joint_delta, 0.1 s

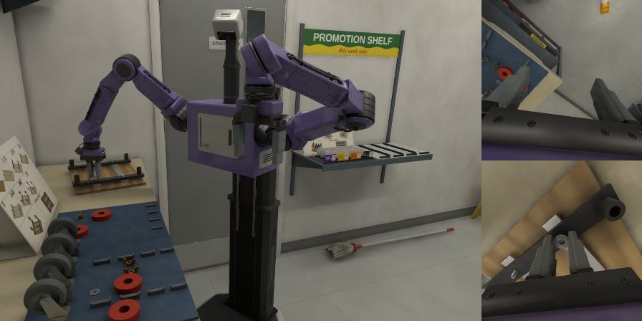R joints 145 23 -51 109 35 -40 79, 303 -581 65, 0 0 -100, 61 -79 0, 22. L joints 152 68 55 97 58 142 151, 437 392 358, 0 0 -100, 0 100 0, 94. Torso joints 779. Base. Camera 1041 805 550, -76 -58 -27, -61 79 2

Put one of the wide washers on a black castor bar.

R498503502499500503499497 B500500500
